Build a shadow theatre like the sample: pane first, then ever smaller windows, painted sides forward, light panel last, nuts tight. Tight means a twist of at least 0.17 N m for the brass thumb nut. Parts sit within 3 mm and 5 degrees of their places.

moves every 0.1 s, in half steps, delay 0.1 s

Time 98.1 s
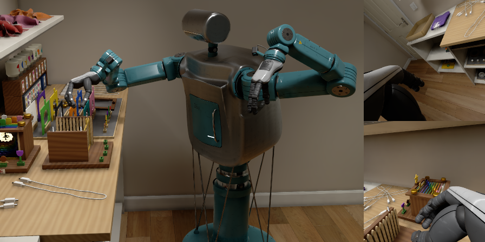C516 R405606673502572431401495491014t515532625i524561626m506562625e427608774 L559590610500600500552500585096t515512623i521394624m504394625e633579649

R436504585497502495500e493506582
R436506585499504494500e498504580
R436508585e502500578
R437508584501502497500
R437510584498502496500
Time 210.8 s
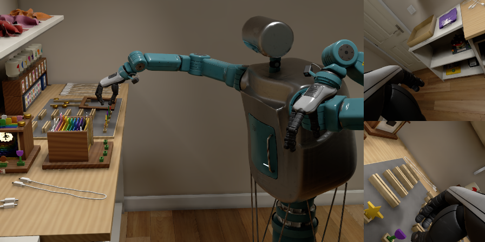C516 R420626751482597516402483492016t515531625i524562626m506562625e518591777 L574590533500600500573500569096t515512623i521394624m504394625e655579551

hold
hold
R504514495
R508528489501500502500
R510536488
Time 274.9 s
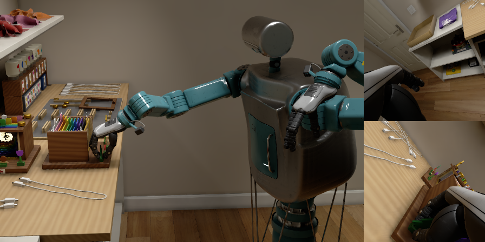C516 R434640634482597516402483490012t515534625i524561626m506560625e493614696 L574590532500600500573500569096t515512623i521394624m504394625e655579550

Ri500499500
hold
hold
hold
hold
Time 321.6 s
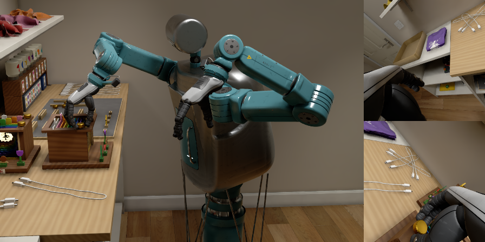C516 R418613634500600500421500438025t515527624i524567626m507568626e428565720 L508590552500600500573500569096t515512623i521394624m504394625e589579570

R498500501500394500500t501504499i499497499m499497499
R500498500499402498500t500502500i500498500
R500500500497466499500t500503499i500498499m500497499
R500500500500544500500t501510498i499495499m500494499
R502500499500590500500t501516496i499492498m500492498e522446460
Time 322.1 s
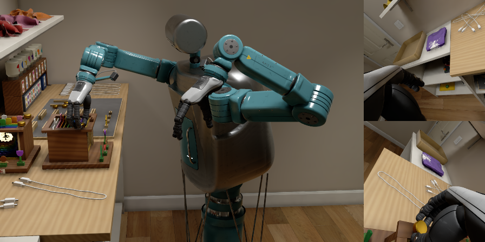C516 R418613634500600500446500416018t515531624i524563625m506565625e425570727 L508590552500600500573500569096t515512623i521394624m504394625e589579570

R499500498500604500500m499492497
R500500500500608500500m500491496
R500500500501608502500t501511497i499495499m500493498e541470414
R500498500501608502500t501505498i499498499m500497499
R500498500501604502500t500499500i500501500m499500500e537514407
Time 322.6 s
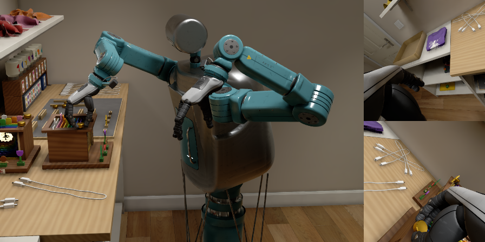C516 R418613633500600500400500507018t515531624i524563625m507564626e434561707 L508590551500600500573500569096t515512623i521394624m504394625e589579570

R500500500500544500500i500501500m500501500
R501500502500460500500t500499500i500502500m500502500
R500500504500408500500t500498500i500502500m500502500
R499500503500394500500t500497500i500502500m500503500e457514592
R500500500500392500500i500502500m500502500
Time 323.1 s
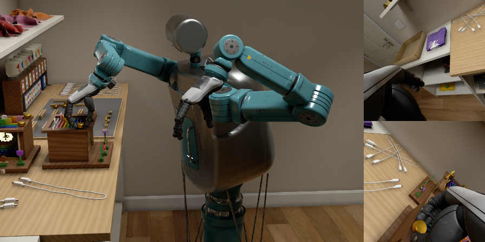C516 R418613634500600500405500468023t515528624i524566625m506567626e430565714 L508590552500600500573500569096t515512623i521394624m504394625e589579570

R500500500500392500500t500501500i500499500m500498499
R498500501499394498500m500498499e473542566
R498500501499396498500t501510498i499495499m500495498
R500498500497456499500t500502500i500497500m500497500
R500500500498540501500t500504499i499498500m500498500
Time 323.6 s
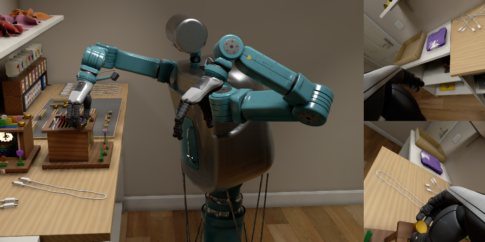C516 R418613634500600500458500409019t516531624i524564625m506565625e424574728 L508590552500600500573500569096t515512623i521394624m504394625e589579570

R502500499500592500500t500512497i499495499m500495499
R501500497500606500500t501516495i498493498m500493497e527452439
R499500498500606500500t502515495
R499500498500608500500t502513496i499493498e541466414
R500500500500608500500t501506498i500497499m500497499
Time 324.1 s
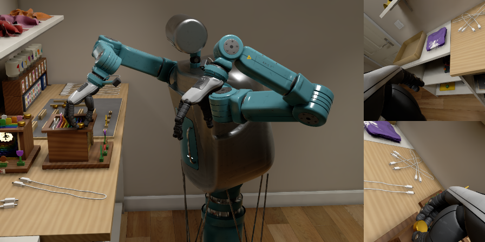C516 R418613633501600500403501477016t515532624i524563625m506564624e431564712 L508590552500600500573500569096t515512623i521394624m504394625e589579570

R500498500501604502500t499500500i500501500m500501500
R500500500501544502500t500499500m500502500
R501500502500460500500t500498500i500502500m500502500e484496535
R499500503499408498500t500498500i500502500m500502500
R499500503500394500500t500498500i500502500
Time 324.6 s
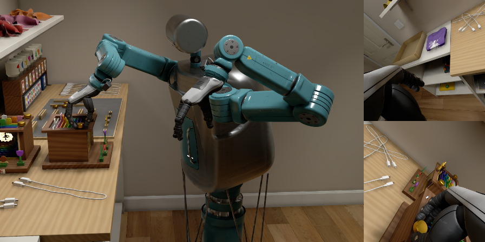C516 R418613634501600500401501487022t515530624i524566625m506567625e432563710 L508590552500600500573500569096t515512623i521394624m504394625e589579570

R500498500500392500500e462524587
R500500500500392500500i500499500
R498500501497394499500t501502500i500496500m500496500
R498500501497398499500
R497498499497452499500m500496500e492518520
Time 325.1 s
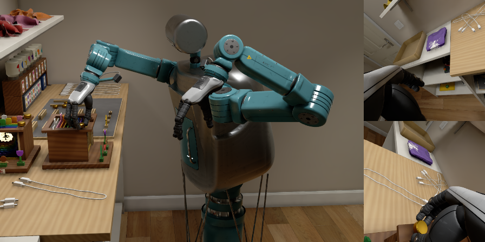C516 R418613634500600500455500411020t515530624i524564625m506565625e424574728 L508590552500600500573500569096t515512623i521394624m504394625e589579570

R499500498500534500500t500503499m500500499
R502500499502588499500t500512497i499495498m500497498
R502500499500604500500t501518494i498492497m500494497
R500500500500606500500t502515496
R500498500501608502500i499493498m499492497e540466416
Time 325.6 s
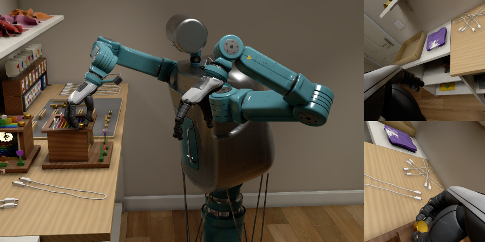C516 R418613633501600500410501456016t515532623i523562625m507565624e429565717 L508590552500600500573500569096t515512623i521394624m504394625e589579570

R500498500501608502500
R500498500501606502500t501513496m499492498
R500498500498580501500t501512496m500493498
R501498502501538502500t500511496i499494498
Rt500510497i499495499m500494498
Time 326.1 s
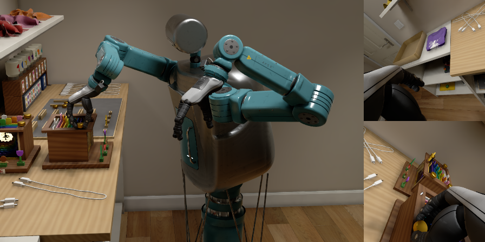C516 R418613633500600500405500531016t515532624i524562625m506565625e437564698 L508590551500600500573500569096t515512623i521394624m504394625e589579570

R501498502500500500500t500509497
Rm500495498
Rt500508498i499495499
R501498502500496500500t500504499i500498499m500498499
R501498502500492500500t500501500i500501500m499500500
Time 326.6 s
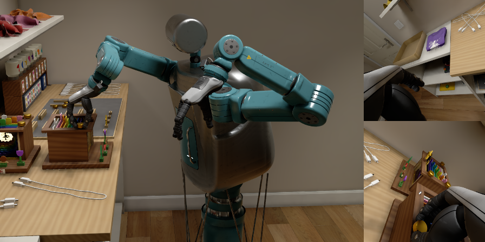C516 R418613633500600500405500531017t515532624i524563625m507565625e437564698 L508590551500600500573500569096t515512623i521394624m504394625e589579570

R499498503500464500500t500499500m500501500e487488531
R499498503499426498500t500498500i500502500m500502500
R499498503499404498500t499498500i500502500m500503500
R499500503500396500500m500502500e457514592
R500500500500394500500m500499500
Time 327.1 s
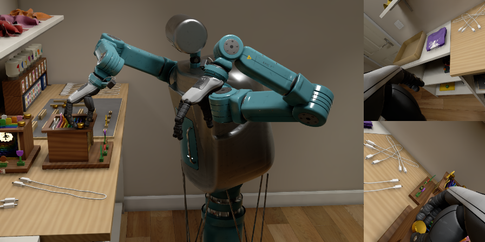C516 R418613634500600500405500468023t516529624i524566625m506568625e430564715 L508590552500600500573500569096t515512623i521394624m504394625e589579570

R500500500499394498500t500499500i499499500m500500501
R500502500499394498500i499497500m500496500e471544567
R498502501499396498500t500500501i500499500m501500500
R500498500498448501500t500507499i500497499m500497499
R500498500498530501500t501516496i499493498m500494498
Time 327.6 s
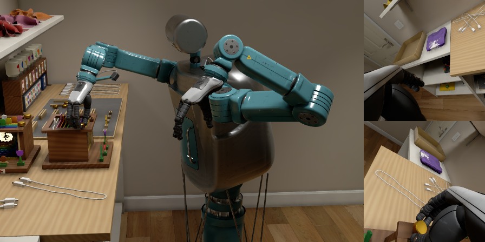C516 R417613634500600500456500410019t515530624i524564625m507565625e424573728 L508590552500600500573500569096t515512623i521394624m504394625e589579570

R502500499500584500500t502520493i498491497m499492497
R501500497500602500500t502510497i499494498m500496498e525450444
R501498497500606500500t502512497i499492498m500495498
R499498498501608502500
R499498498501608502500t501506498i499496499m500497499e546476409
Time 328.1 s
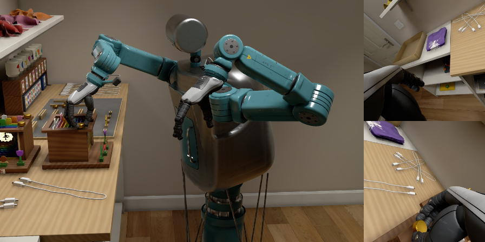C516 R418613634501600500404501473017t514532624i524563625m506564624e430563713 L508590552500600500573500569096t515512623i521394624m504394625e589579570

R500498500501608502500t500501500i500501500m499500500
R500498500501560502500t500499500i500502500m500501500
R501498502500476500500i500502500m500502500
R499498503500416500500t501499500i499502500m500502500
R499500503500396500500e459510586
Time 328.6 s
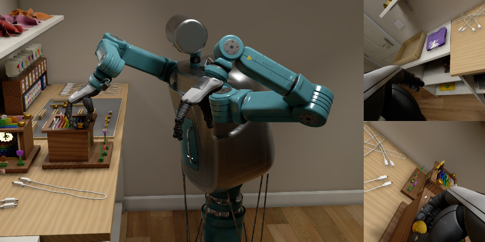C516 R418613634500600500402500481022t514529624i524566625m506566625e433563709 L508590552500600500573500569096t515512623i521394624m504394625e589579570

R500502500500392500500t500500499i500501500
R500500500499392498500m500499500
R498500501499394498500t501502500i500497500m500496501e470542569
R498500501500396500500
R500500500498434501500t501502500i500499500m501500500
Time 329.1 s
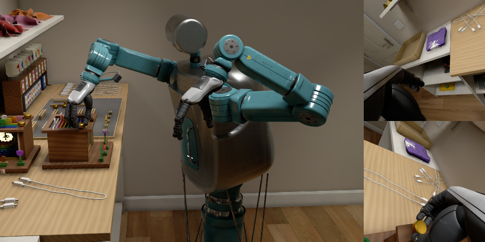C516 R418613634500600501452501412020t515530624i524565625m506565626e425571727 L508590552500600500573500569096t515512623i521394624m504394625e589579570

R500502500497514499500t501513496i499495498m500496497
R502500499499576498500t501520493i499491497m500493496
R503498496500602500500t501517494i499492497e524448447
R501498497501606502500t502516495i499491498m500492497
R499498498501608502500t503516495e539462419
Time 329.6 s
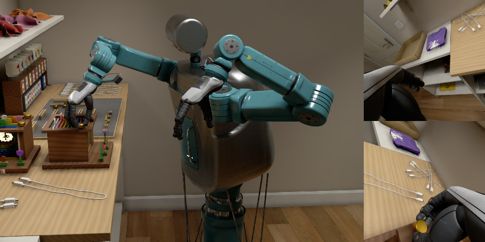C516 R418613634501600500413501451017t514532623i524564625m506564624e428565719 L508590552500600500573500569096t515512623i521394624m504394625e589579570

R499498498501608502500t502510498i499495499m500495499
R499498498501608502500t500502500i500499500m500499500e539506406
R500498500501574502500t500500499i500501500m500501500
R500500500500494500500t500499499i500502499m500502499
R501500502500426500500i500502499
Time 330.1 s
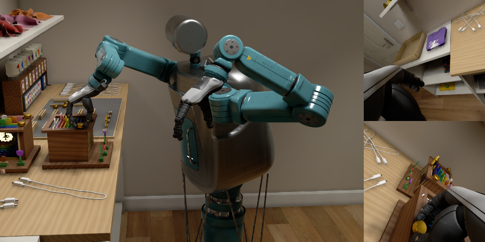C516 R418613633500600500401500512020t513530623i524565625m507566625e434564703 L508590551500600500573500569096t515512623i521394624m504394625e589579570

R499500503500398500500
R498500501500392500500i500501500
R500500500500392500500e466530583
R501500502499394498500t502497501i500499501m500498501
R498500501499394498500i500498501m500497501
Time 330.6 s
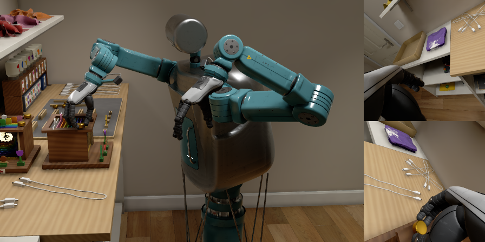C516 R418613634500600501441501419023t514528624i524566625m507566625e425571725 L509590552500600500573500569096t515512623i521394624m504394625e589579570

R497502499497426499500i500497501m500502501
R499500498498506501500t501502500i499500500m499500500
R503498501500574500500t501516496i499494498m499493497e515458472
R502498499500602500500t502526491i498489496m499487495
R500500500500608500500t502525491i498488496m500488495
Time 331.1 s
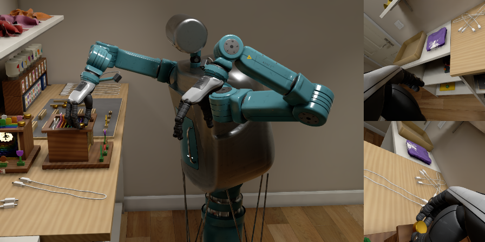C516 R418613634501600500424500435017t515532623i524564625m506564624e426569723 L509590552500600500573500569096t515512623i521394624m504394625e589579570

R499498498500608500500t503521493m500489496e538462417
R499498498501608502500t502519494i498490497m500490497
R500498500501608502500t502517494i499491497m500492497
R500498500500590500500t502515495i499493498m500493497
R501498502500550500500t501512496i499494498m500494497
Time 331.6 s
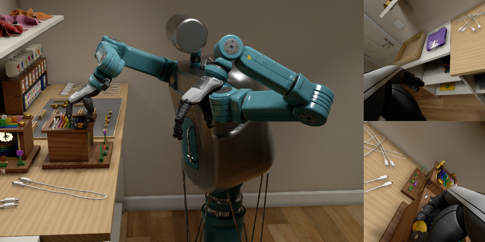C516 R418613633501600500403501524016t515532623i524563625m506564625e435565700 L508590551500600500573500569096t515512623i521394624m504394625e589579570

Rt501510497m500495498
Rt501509497i499494498
hold
Rt500506499i499497499m500497499
R500500500500494500500t500501500i500499500m500499500
R500500500500476500500t500499500i500501500m500501500e492492520
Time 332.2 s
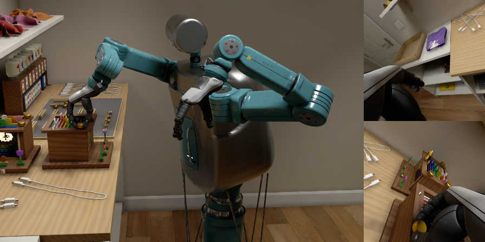C516 R418613633500600500404500530018t516531624i524564625m507564625e436565699 L508590551500600500573500569096t515512623i521394624m504394625e589579570

R501500502500438500500t500499500i500502500m500502500
R499500503500408500500t500498500i500502500m500502500
R499500503500398500500i500502500e458510589
R500500500500396500500i500501500m500501500
R500500500499396498500i500499500
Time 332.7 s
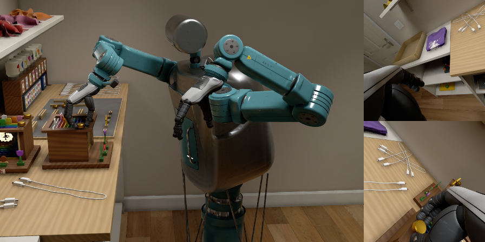C516 R418613634500600500411500455023t516529624i524567625m507567625e428566717 L508590552500600500573500569096t515512623i521394624m504394625e589579570

R498502501499396498500t499502500i500496500m500496500e471542567
R498500501499396498500
R497498499498428501500t500504499i499499500m500498499
R499500498498506501500t501512497i499496499m499495498
R502500499500574500500t502519494i498493498m499493497e516460469
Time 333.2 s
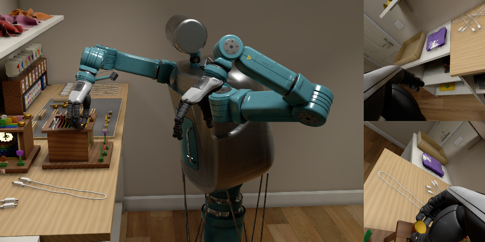C516 R417613634500600500453500412019t515530624i524564625m507564625e424574728 L508590552500600500573500569096t515512623i521394624m504394625e589579570

R504500498500604500500
R499500498500608500500t502517495i499492498m500492497
R499498498500608500500t502515496e538462417
R499498498501608502500t501509498i500496499m500495499
R500500500501608502500t500502499i499500500m500499500
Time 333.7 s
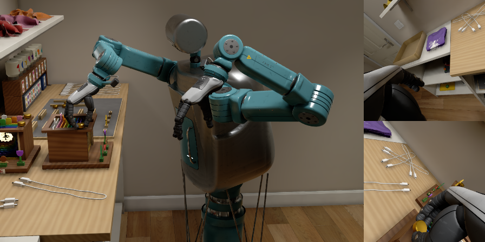C516 R418613633501600500401501489017t515532624i524563625m506564625e432564709 L508590552500600500573500569096t515512623i521394624m504394625e589579570

R500500500501576502500t500500499i499502500m499501500
R500500500501494502500t501499500i499502500m500502500e500496504
R499500503500424500500t501499500i500502500e469498563
R500498504500396500500m500501500
R499500503500392500500
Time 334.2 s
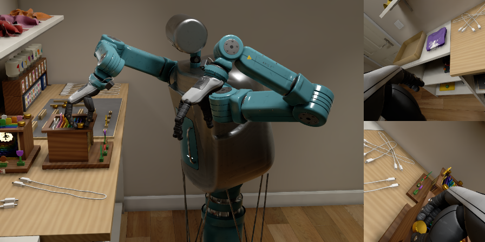C516 R418613634500600500406500466022t515529624i523567625m506567625e430565713 L508590552500600500573500569096t515512623i521394624m504394625e589579570

R500500500500392500500e465532581
R498500501500392500500t500501501i501496500m500496500
R498500501499392498500t501506499i500496499m500496499
R497500499497426499500t501516496i499492498m500492497
R499500498497506499500t502521493i498490497m500491496e502492504
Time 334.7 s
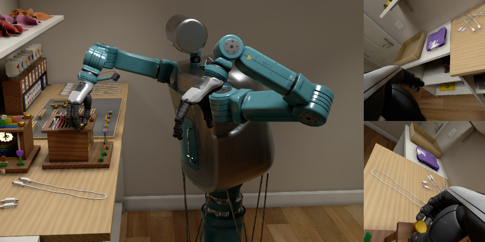C516 R417613634500600500459500409018t516531624i524564625m506563625e423575728 L508590552500600500573500569096t515512623i521394624m504394625e589579570

R502498499500574500500t501517494i499492497m500493497
R502498499501602502500t501515495i499492498m500494498
R501498497500608500500t501513496i499493498
R501496497500608500500t501512497i499494499m500495499e539462415
R501496497501608502500t501507498i499497499m500497499
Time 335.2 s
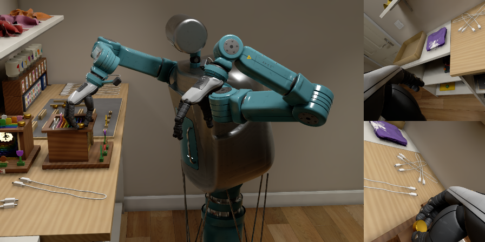C516 R418613634501600500402501479017t515532624i524563625m506563625e430565714 L508590552500600500573500569096t515512623i521394624m504394625e589579570

R499498498501608502500t500502500i500499500m500499500
R500498500501576502500t501500500i500501500m500500499
R500498500501496502500t501499500i500502500m500501500e501496502
R501498502500426500500t501499499i500502499m500502499e471496562
R500500504500398500500
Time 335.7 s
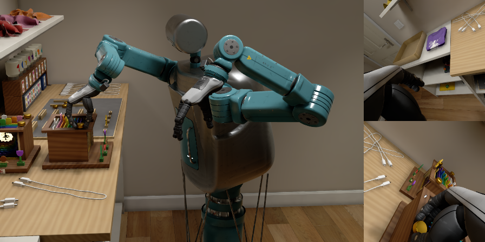C516 R418613633500600500400500494021t515529624i524565625m506565625e433563708 L508590552500600500573500569096t515512623i521394624m504394625e589579570

R500500500500392500500i500501500
R500500500500392500500e464532584
R498500501499394498500t500502501i500498501m500497501
R498500501499394498500i500497501
R497502499499426498500t500501500i499500500m500501500
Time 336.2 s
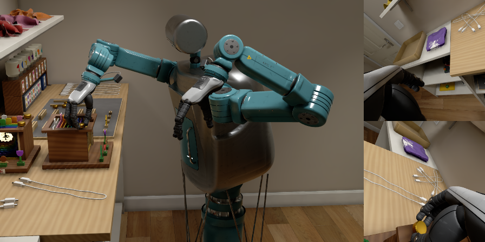C516 R418613634500600500450500414020t515529624i524565625m506565625e424573727 L508590552500600500573500569096t515512623i521394624m504394625e589579570

R498500501500506500500t501512496i499496498m500496498e503490501
R502500499500576500500t502521492i498492497m500492496
R504500498501604502500t502518494m500493497
R499498498500606500500t502517495i499491498m500491497
R499498498500608500500i499492498e538464420
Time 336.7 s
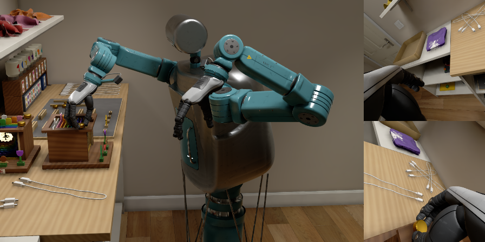C516 R418613634501600500408501460017t515532624i524563625m506564624e428566719 L508590552500600500573500569096t515512623i521394624m504394625e589579570

R499498498501608502500t502516495m500492497
R499498498501608502500t502515495i499494498m499493497
R500498500501590502500t502513496i499495499m499494498
R500498500501550502500t502512497i499496499m500495499
Rt502511497
